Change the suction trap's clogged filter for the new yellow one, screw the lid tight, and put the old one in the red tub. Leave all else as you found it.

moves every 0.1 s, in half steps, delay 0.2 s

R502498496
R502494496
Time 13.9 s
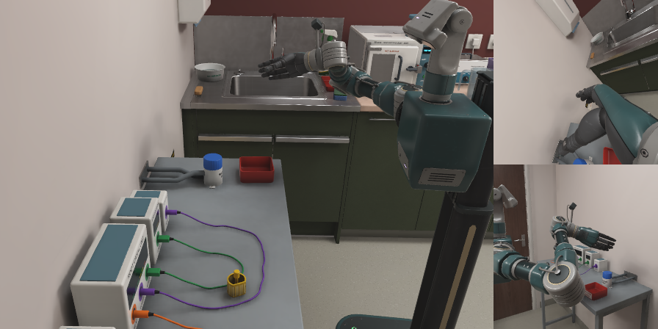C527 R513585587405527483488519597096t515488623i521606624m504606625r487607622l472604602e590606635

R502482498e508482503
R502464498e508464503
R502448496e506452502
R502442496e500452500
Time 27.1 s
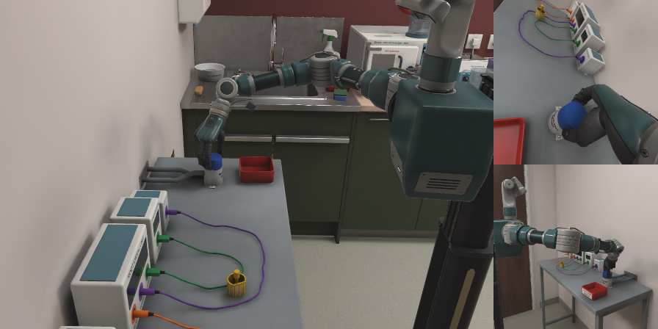C527 R474651554500600501466501406051t518514625i525580626m507580626r490543556l478542551e556590583

R496492498500380500500e386494395
R496490496500380502500e397492389
R498490496500382500500t497532491i497480497m500481495e413492388
R498490494500390500500e434490404
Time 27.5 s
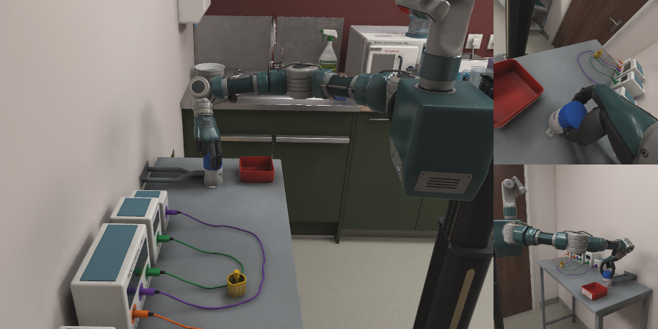C527 R473651555500600501546501411051t517516624i525582625m506583626r490543556l478542551e535590565

R498490494500412500500e458486431
R500490494500440500500e475484458
R500490494500470500500e486488475
hold
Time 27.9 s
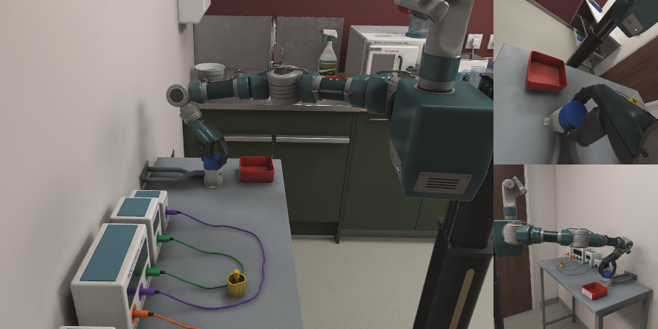C527 R473651555500600500592500461051t515517624i525582625m507583626r490543556l478542551e527588552

hold
Rt502532492i496480497m500479495
Rt502528493i497482497m500481495
Rt500513498i499492499m500491498
R500490494500502500500t499500500i501500500m499500500
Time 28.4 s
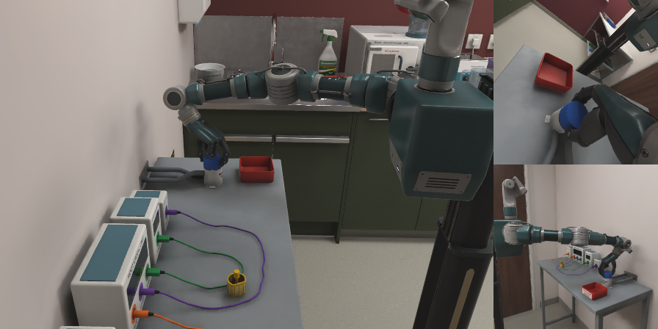C527 R473650555500600500595500468052t514516624i525582625m507584626r490543556l478542551e526587552

R500490494500504500500t500499500i500501500m500501500
R502492494500506500500t500498500i500501500m500501500
R504494494500518500500t500498500i499501500m500501500
R504496494500536500500t500496500i499502500m500503500
R504498496500564500500t500491500i498505500m500506500r500498503l500498504
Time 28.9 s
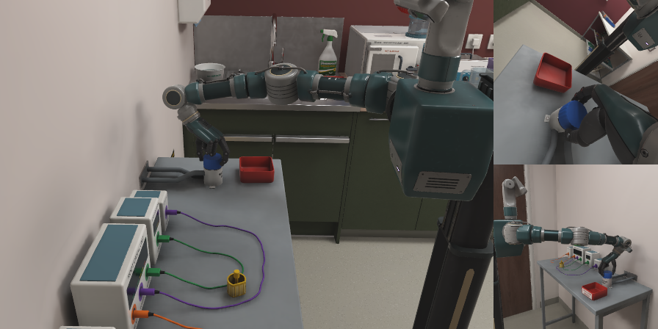C527 R472650554500600500594500466056t514515624i526585625m507586626r490543556l478542551e526587552

R504500498500592500500t501493500i498505500m500503500r500497504l500499503
R506500500498610500500t501496500i499502500m500500499r500498507l501498506e559502586
R506498498498614500500i499498500m500497499l501499503
R506496498498614500500i500496500m500496500r500500504l500500503
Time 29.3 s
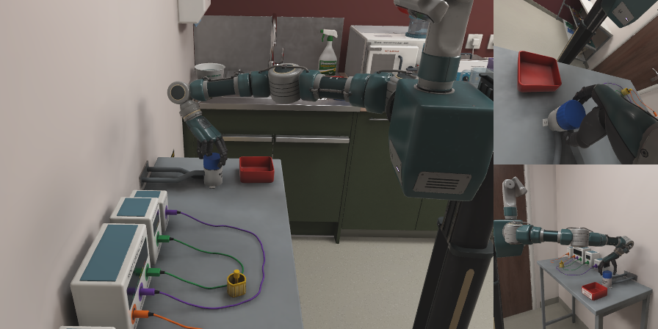C527 R472650554500600501567500425069t514507624i524590625m507591626r490541559l478540554e534588563

R504496496498614500500r500500502l500500502e597494588
R504498496498616500500i500498500r500500502
R504498496500616500500
R504500496500608502500r500500501l501500501
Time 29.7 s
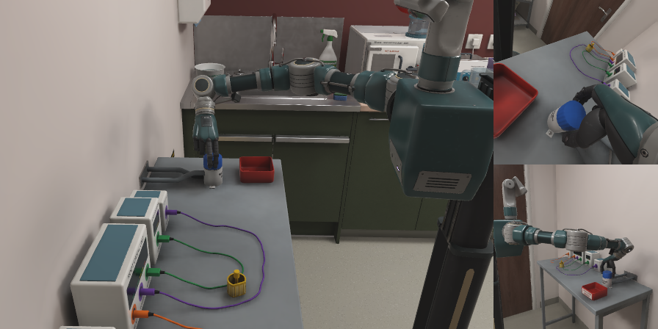C527 R473650555501600501494501400065t515507624i524587625m507587626r490540565l478540558e553586581

R502498496500596502500
R502500496498586502500
R502500496498576502500l500500501
R504500496500570500500
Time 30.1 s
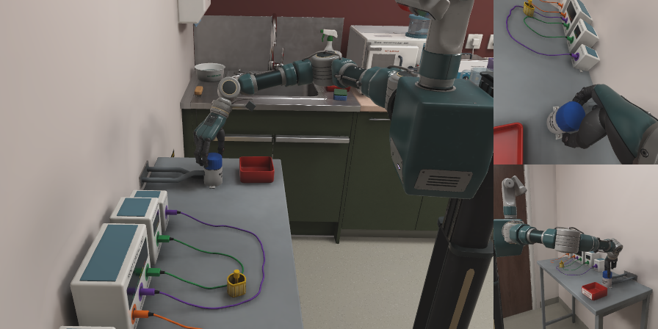C527 R473650554501600501425501434065t515507624i524586625m507586626r490540566l479539559e567583590

R504500496500566500500
R502500496500568500500e500468498
R502500498500570500500
R500496498500572500500
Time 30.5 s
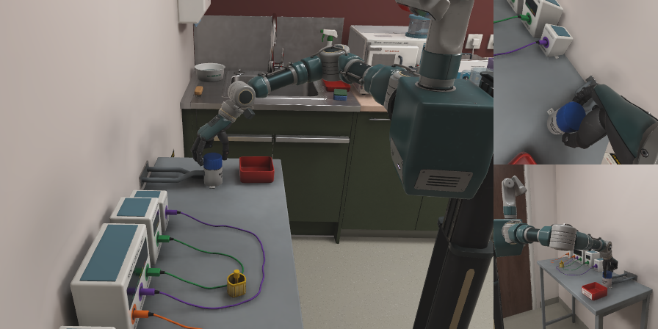C527 R473650554500600500405500470065t515507624i524586625m507586626r490540566l479539560e570578591

R502498498500580500500
R502500498500592500500
R500500498500602500500
R500500496500608500500e428498461
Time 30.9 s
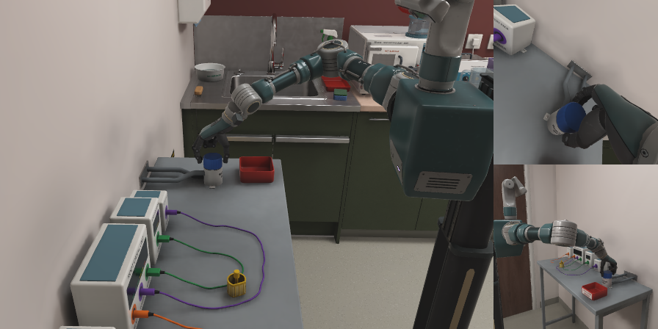C527 R474650554501600500402501522065t515507624i524586625m507586626r490540566l479539560e565577589

R500500496500614500500
R502500498500616500500e414500440
R502500498500616498500
R502498498500614498500
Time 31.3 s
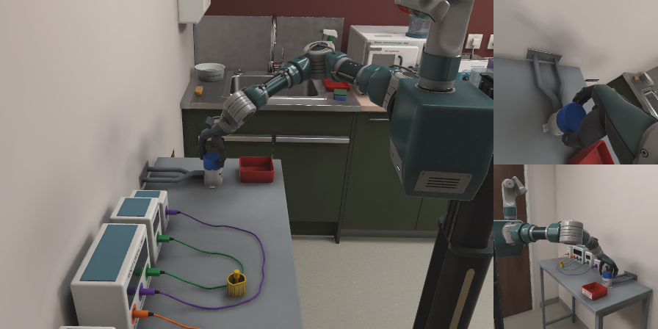C527 R473650554499600499444500583065t515507624i524586625m507586626r490540566l479539560e550577580

R504500496500614498500
R504502496498614498500e438526436
R504502496498614498500
R502500496498614498500
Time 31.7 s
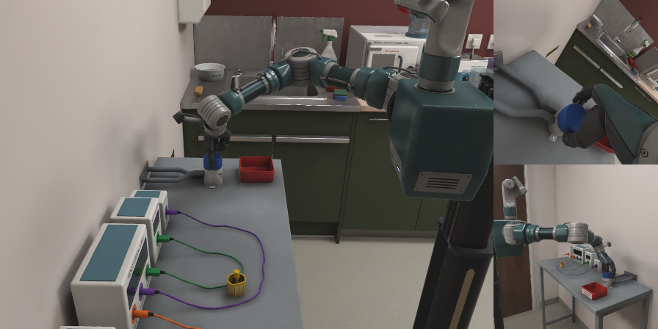C527 R473650554499600500520500598065t515507624i524586625m507586626r490540566l479539560e537581567

R504500496500606498500
R502498496500584498500e465480450
R502498498500556500500
R500492500502528502500
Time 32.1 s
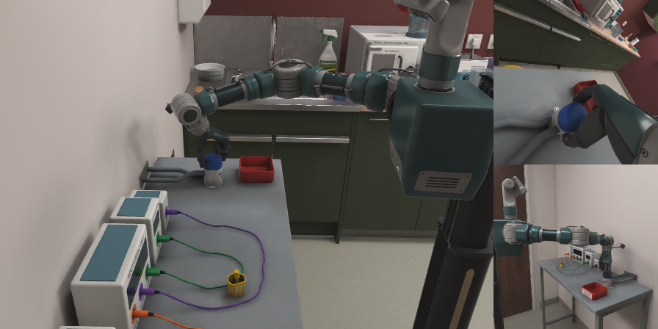C527 R473651554500600500582500557065t515507624i524586625m507586626r490540566l479539560e529585557

R504500498500510500500
hold
Re495478490
R502498496
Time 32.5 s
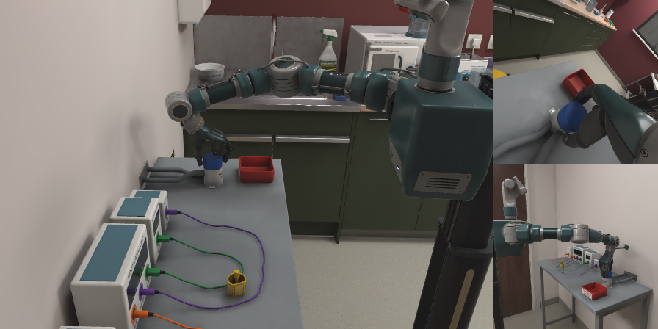C527 R473651554500600500591500541065t515507624i524586625m507586626r490540566l479539560e528582555

hold
Rt500501500i500499500m500499500
Rt500505500i500495500m500495500
R502498498500498500500
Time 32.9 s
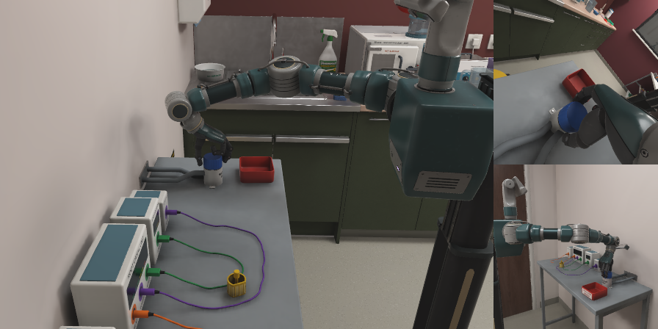C527 R473651554500600500591500541064t515507624i524586625m507586626r490540566l479539560e528582555

R502498498500496500500t500505500i500495500m500495500
Rt500504500i500499500m500499500e497476490
R502498498500496502500t500504500
R502498498500496500500t500507500i500496500m500496499l500500499
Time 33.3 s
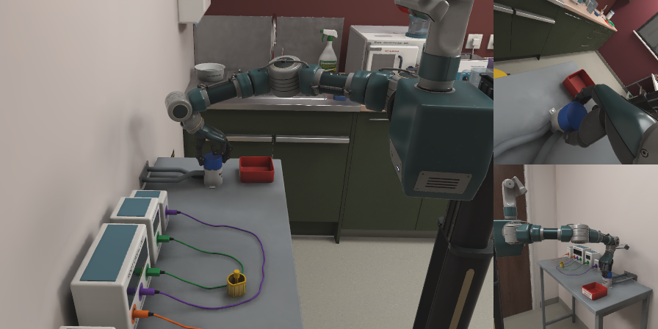C527 R473651554500600500590500543056t515512624i524582626m507582626r490540566l479539560e528582555

R502498498500484500500t501516498i499491499m500490498r500500497l500500497
R502498498500468500500t502525495i499486498m499486496
R502498498500440502500t502525495r500500497l501501497
R502498498502410502500t501526495i499485498m500485497r500500497l501501498e519444523
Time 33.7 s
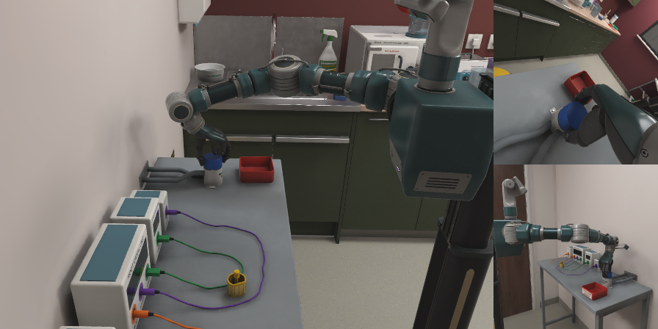C527 R473651554500600499582500557052t515514624i524581625m506581625r490540563l478540557e529582556

R502496498502392502500l501501498
R504496500502386500500r500500497l500500498e536446540
R502496500500386500500
R502496500500388500500m500487497r500501497l500500498
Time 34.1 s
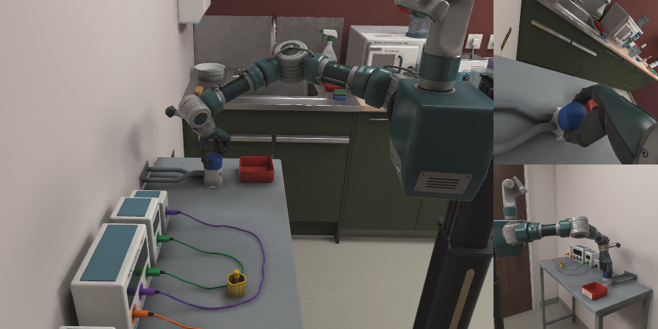C527 R473650554500600500532500595052t515513624i524580625m506580625r490540561l479541555e535571563

R502496500500388500500
R502496500502386500500i499487498r500501498l500501498
R502496500502386502500
R502496500500388502500r500501498e590526568
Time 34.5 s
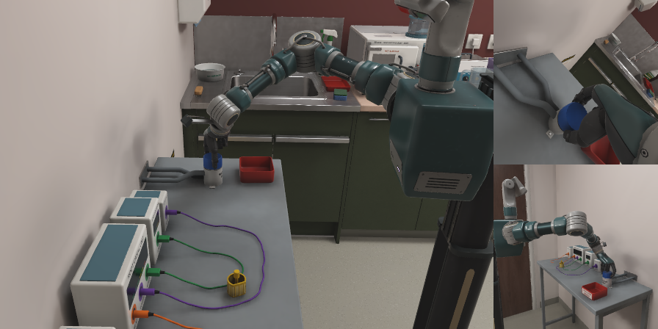C527 R473650554501600500455501589052t515513624i524580625m506580625r490541558l478541552e547568576

R500494500500390502500
R500494502500394502500
R500494502500404502500
R500494502500420502500
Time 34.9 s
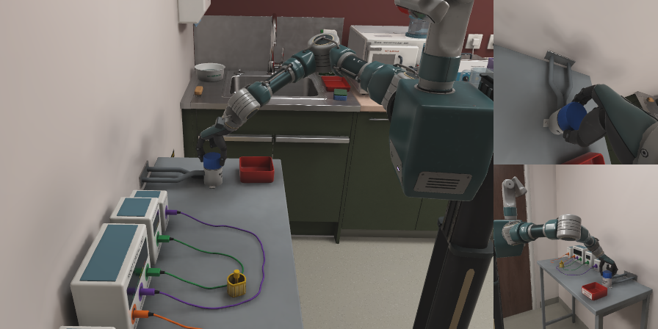C527 R474650554501600500405501532052t515513624i524580625m507580625r490542556l478541551e563572587

R500494500500430502500
R500494502498436502500
R500494502498438502500
R500494502500438502500e502536504
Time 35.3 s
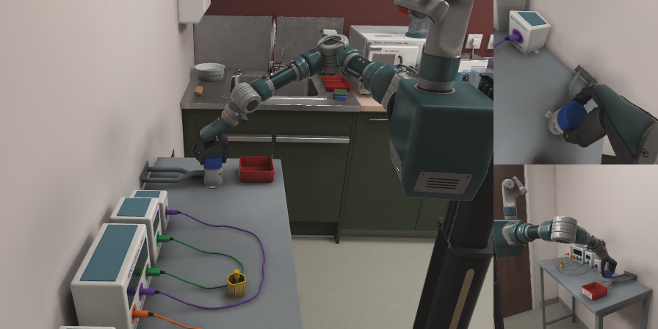C527 R474650554501600501402501480052t516513624i524580625m507580625r490542556l478541551e569573590

R498492500500438500500e496550502
R498492500498432500500
R498492500498420500500
R500492500498408502500
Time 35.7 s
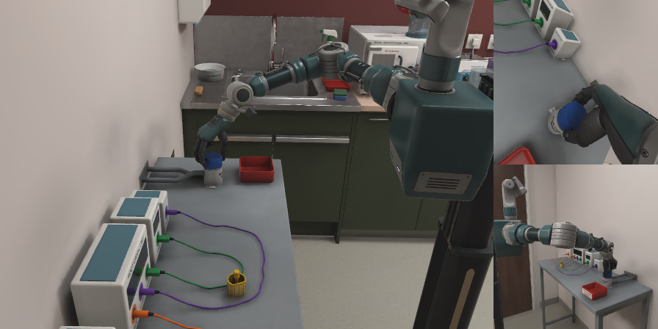C527 R474650554501600501420502439052t516513625i524580625m507580625r490542556l478541551e568581590

R500492500498398500500t499527494r499501500l500501499e434556462
R500492500498392500500e411548446
R500492500496388500500e398528429
R500492498498386500500e389504415
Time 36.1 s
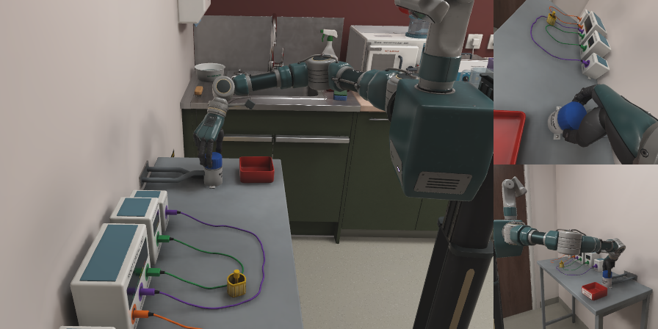C527 R474650554500600501477501403052t517514624i524581625m507581626r490543556l478542551e556589583

R500492496498386498500t498525495i498484498m500485497e394496401
R500490496500386498500e399494391
R500490496500386498500e415494390
R502490496500390500500e430492405
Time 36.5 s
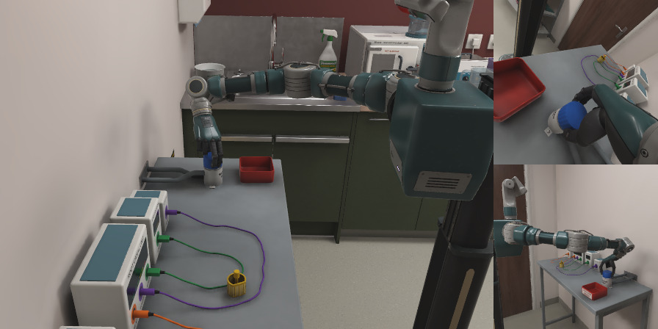C527 R473650554499600500553501415052t515515624i524582625m507582626r490543556l478542551e536589566

R502490496500410500500e452488431
R502490496500436498500e475484452
R502490496502466498500
hold
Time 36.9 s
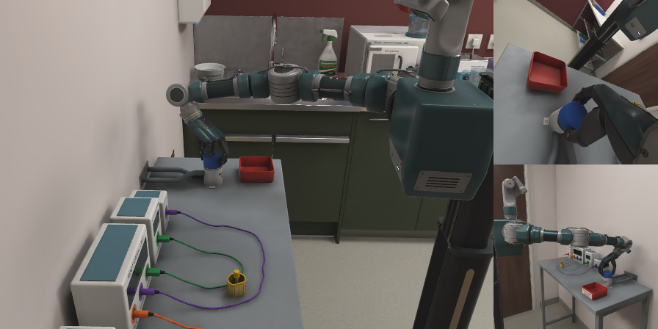C527 R473650554500600500594500466052t514515624i524581625m507582626r490543556l478542551e527587554

hold
Rt501519497i499488499m499488497
R502492496500504500500t500506500i500496500m500496500
R502492496500506500500t500499500i500501500m500501500
R502492496500510500500t500499500i500501500
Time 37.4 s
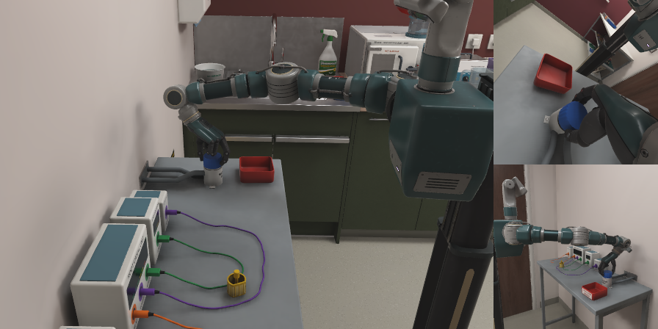C527 R473650554500600500595500469052t513515624i524582626m507582626r490543556l478542551e527586553

R504492494500524500500t500498500i500501500m500501500
R504496494500544500500t500497500i500501500m500501500
R504498496498574500500t501493500i499505500m500504500r500499501l500499501
R504500498498598500500m500504499r500497503l501497503e542506563
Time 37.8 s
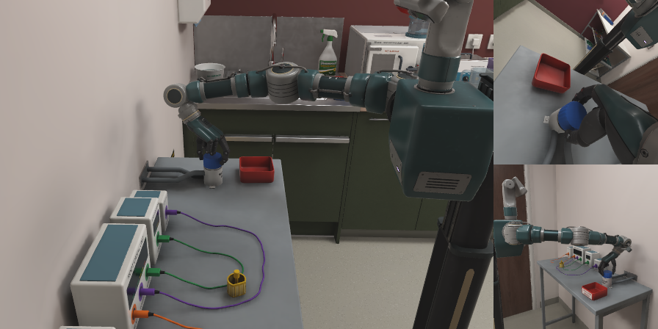C527 R473649554500600500591500458057t513513625i525584626m507585626r490543556l478542551e528587555

R506498500498610500500t501496500m500502499r500498506l500499503
R506498498498614500500t501499500i500499500m499499499l501499505
R504498496498616500500i500497500l501499504e588496592
R502498496498616500500m500498500r500500502l500499502
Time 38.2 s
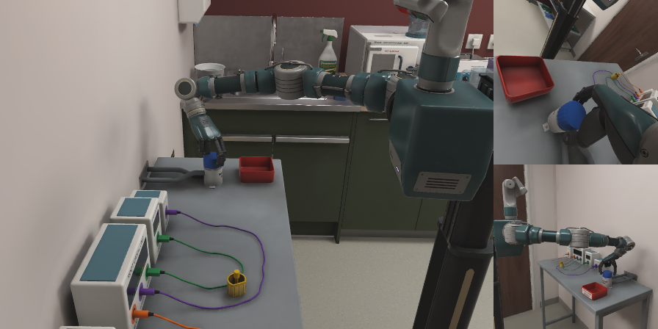C527 R473649554500600501546501411067t514507625i524589626m507588626r490540560l478540554e540587571

R502498496498616500500m500499500r500500502l500500502
R504500496498614500500r500500502
R504498496498604502500r500500502l501499502
R502498496500594502500r500500502l501500501
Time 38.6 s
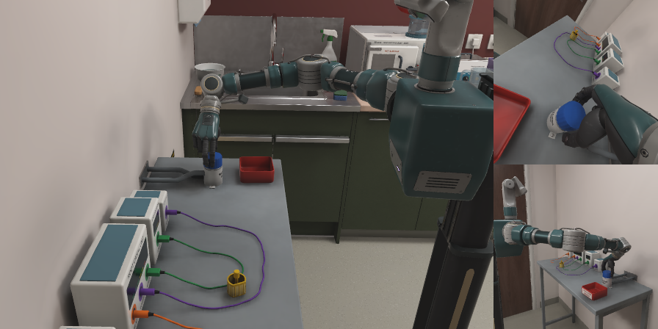C527 R473649554501600501459501409065t515507625i524586626m506587625r490540564l478540558e559585586

R500498496500586500500l501500501
R502500496500578500500
R502500496498570500500e514454503
R504500496498568500500e504464500
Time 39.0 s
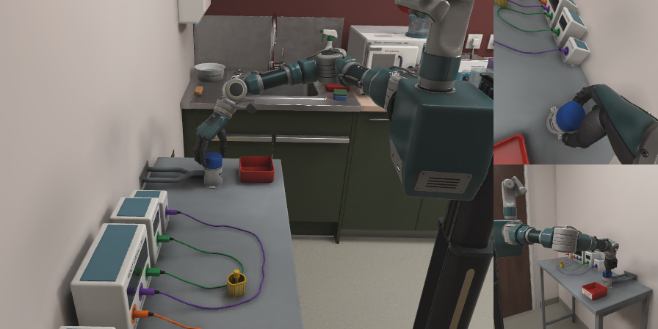C527 R473649554501600501414501449064t515507625i524586626m506586625r490540566l479539559e569581590

R502498496500570500500
R504502496500572500500
R500498498500576500500
R500498498500586500500
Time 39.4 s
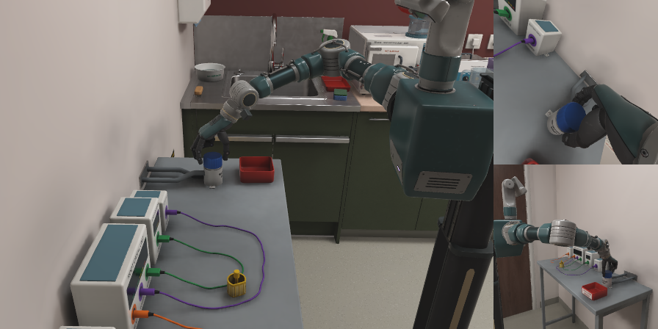C527 R474649554501600500401501487064t515507625i524586626m506586625r490540566l479539559e569576590

R500498498500596500500
R500500498500606500500
R500500498502612500500
R502500496502614500500e413504444
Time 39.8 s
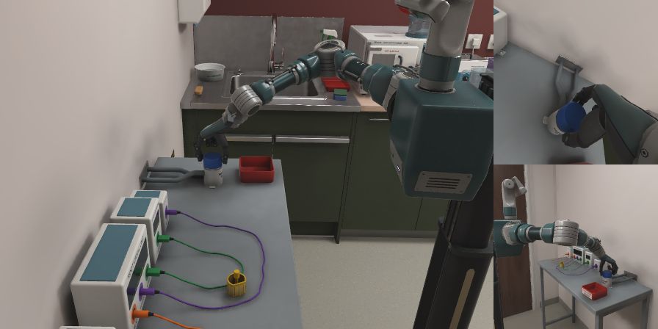C527 R473649554500600499411501546064t515507625i524586626m506586625r490540566l479539559e561577586

R502500496500614498500
R502500498500616498500
R504502498500616498500e426518433
R504500496500616498500
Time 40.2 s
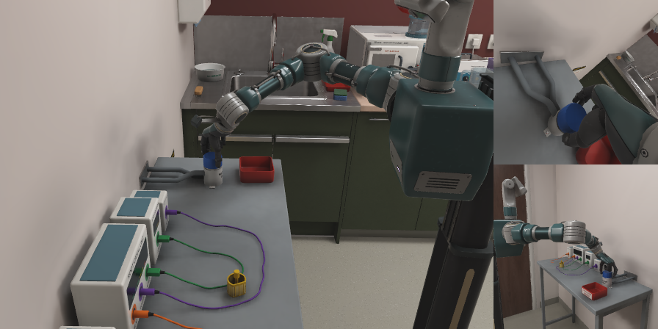C527 R473649554499600500470500595064t515507625i524586626m506586625r490540566l479539559e545579575

R502498496498614498500e442518436
R504502496498614498500
R504500496500612498500
R504500496500596498500
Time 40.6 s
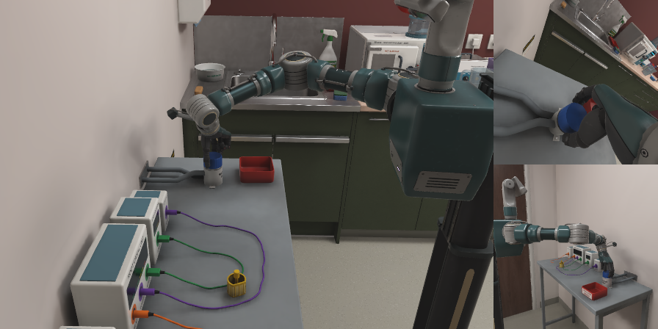C527 R473650554500600500548500588064t515507625i524586626m506586625r490540566l479539559e533583563

R502498498500572500500e471476458
R502498498500540502500
R500492500502518502500
Re493480486
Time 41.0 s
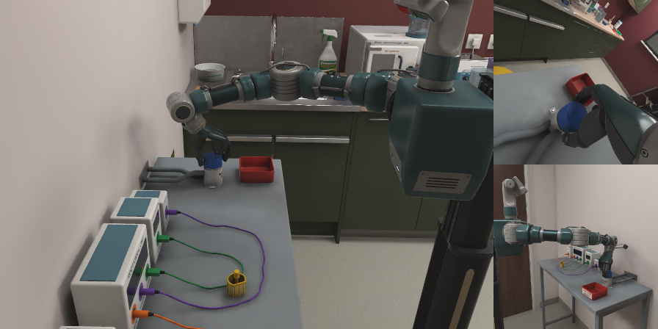C527 R473650554501600500590499544064t515507625i524586626m506586625r490540566l479539559e528581555

Re493478488
Re495476490
hold
hold
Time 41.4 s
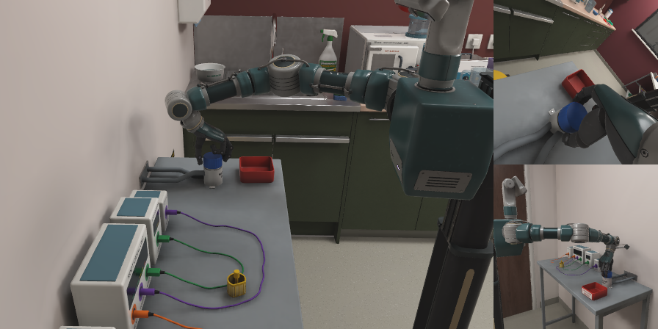C527 R473650554500600500591499541064t515507625i524586626m506586625r490540566l479539559e528582555

R502498496500498502500t500503500i500497500m500496500
R502498498500496502500t500504500i500496500m500495500
R502498498t500504500i500496500m500495500e495492492
R502498498500498500500t500504500i500495500m500495500
R502498496500496500500t500504500i500495500m500499500e497492492
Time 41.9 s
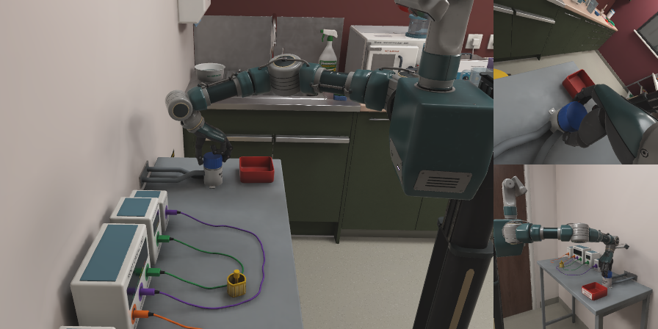C527 R473650554500600500590500543057t515510625i524582626m506582625r490540566l479539559e528581555

R502500498500492500500t500504500i500501500e498494496
R502498498500480500500t500508499i499496499m500495499r500500499e500490500
R502498498500462500500t501518498i499491499m500490498r500500497l500500498
R502498498500430500500t501525495i499486498m500486497
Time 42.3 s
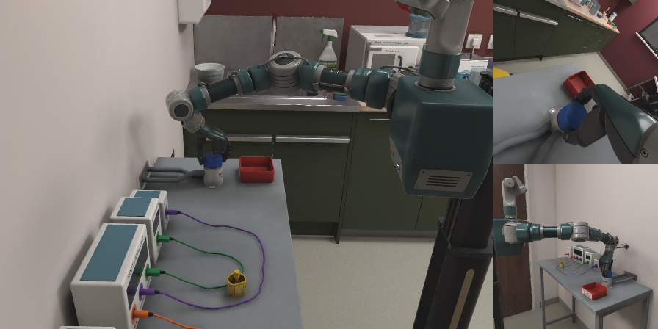C527 R473650554500600500586500551054t515513624i524581625m506582625r490540565l479539559e528579555

R502496498502402500500r500500497l501500497e524468534
R502496498502388500500t501526495i499485498m500485497r500500497
R502496500500386500500l501501498
R502496500500386502500r500500497l500500498
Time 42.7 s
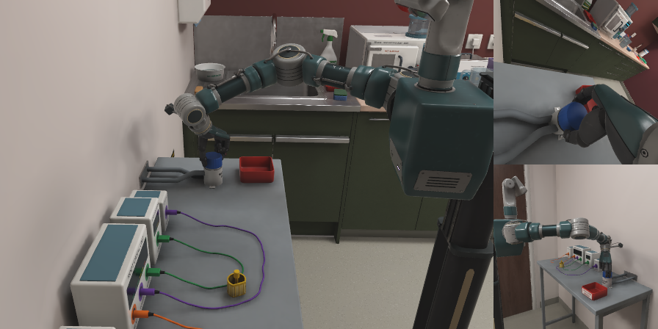C527 R473650554500600500535500594052t515513624i524580625m506580625r490540562l479539556e533573562

R502496500500386502500
R502496500502386502500t502528495i499487498m500487497r500501497l500500498e568484562
R500496500502386500500
R500496500502386500500
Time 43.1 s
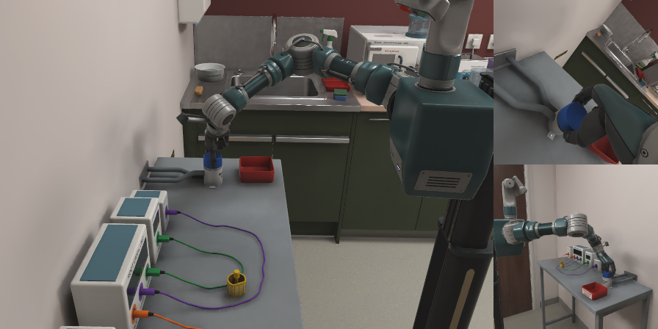C527 R473650554500600500467500594052t515512624i524579625m506579625r490540559l479540554e545569575

R500494500500388502500r500501498l500501498
R500494500500392502500
R500494500500398502500
R500494500500410502500t500528494r500501499l500501499e547498523
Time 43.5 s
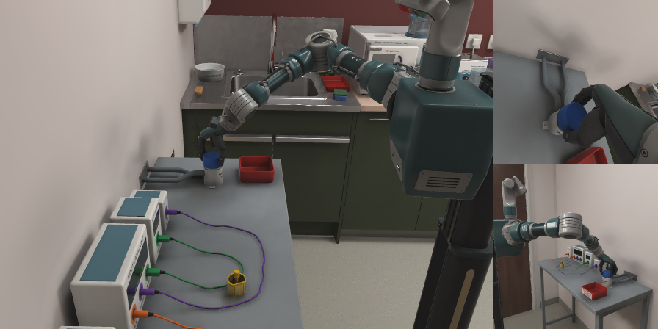C527 R473650554501600500410501543052t516512624i524579625m506579625r490542557l478541552e561571586

R500494500500424502500
R500494500500434502500
R500494502498438502500
R498494502498440502500e508528506
